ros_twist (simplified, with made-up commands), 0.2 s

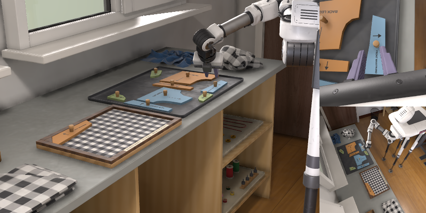R 650 -162 77, 19 -62 -76, -96 -29 0, 28. Base. Camera -329 1658 670, 53 -78 -33, -83 -55 -3

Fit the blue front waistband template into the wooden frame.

twist: {linear: {x: -0.008, y: -0.025, z: -0.012}, angular: {x: 0.01, y: -0.02, z: -0.12}}
gripper: {position: 0.028}
cmd_vel: {linear: {x: 0.000, y: 0.000}, angular: {z: 0.00}}
